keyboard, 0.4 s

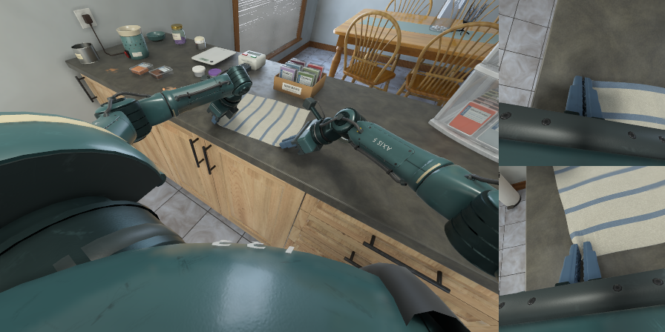R 116 425 465, -58 69 43, 58 -2 81, 7. L -123 425 595, -45 84 31, 56 -1 83, 2. Camera 442, 0 76 66, 100 0 0

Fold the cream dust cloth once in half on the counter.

R> d4 w4 x5 L> z3
